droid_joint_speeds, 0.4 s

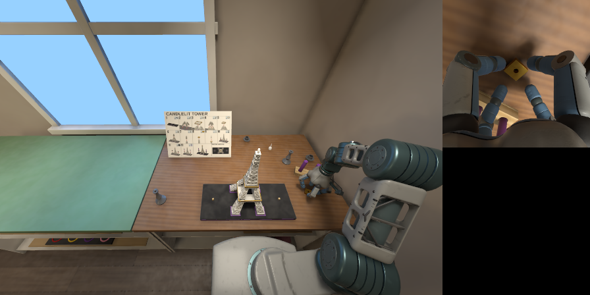R joints 85 -62 30 110 0 40 -83, 420 -313 42, 0 0 -100, 51 86 0, 51, tips 0 -35 158, 36 0 158, 0 35 158, -35 0 158. Torso joints 580. Base. Head 0 45. Camera 21 163 754, 71 0 -71, 0 -100 0

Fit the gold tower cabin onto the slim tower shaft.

[-0.01, 0.01, 0.12, 0.02, 0.00, -0.14, 0.00, 0.68, 0.000, 0.000, 0.000, 0.000, 0.000, 0.000, 0.000, 0.000, 0.000, 0.000, 0.000, 0.000, 0.000, 0.000, 0.000, 0.000, 0.00, 0.00]
